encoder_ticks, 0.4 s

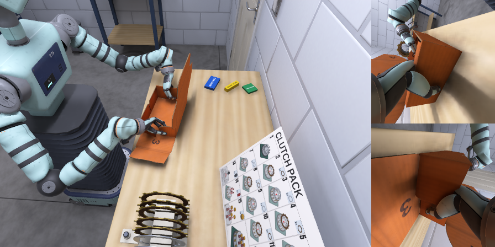R joints 33 36 -29 111 49 -58 -36, 551 -117 32, 78 -9 -61, 11 99 -1, 0, tips 12 32 104, 17 41 105, 4 42 105. L joints 43 19 -7 87 91 -103 -49, 564 113 23, 43 -11 -90, 16 99 -4, 6, tips 11 -30 103, 18 -48 103, 4 -48 103. Torso joints 230. Base. Camera 691 -652 745, -6 63 -77, 100 7 -1
2418,2462,1714,3316,2609,1387,1636,0,12,32,104,17,41,105,4,42,105,2533,2261,1973,3040,3084,878,1488,6,11,-30,103,18,-48,103,4,-48,103,230,0,0,2048

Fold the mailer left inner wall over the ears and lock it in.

2410,2460,1711,3308,2592,1415,1613,0,16,65,86,16,21,94,4,31,99,2519,2251,1982,3021,3072,900,1437,0,13,-38,101,17,-47,102,4,-50,104,228,0,0,2048
